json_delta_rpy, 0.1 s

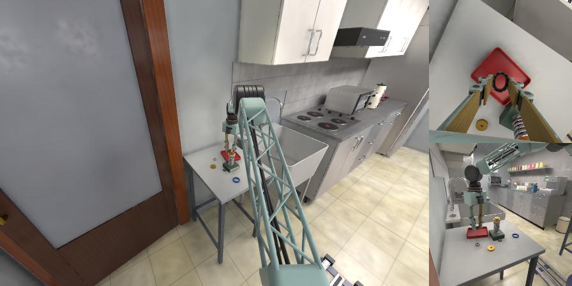R 918 -542 68, 0 0 -100, -91 -41 0, 41. Camera 56 161 780, 73 -47 -51, -54 -84 0

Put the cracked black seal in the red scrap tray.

{"arm": {"position": {"x": 0.0, "y": 0.0, "z": -3.3}}}
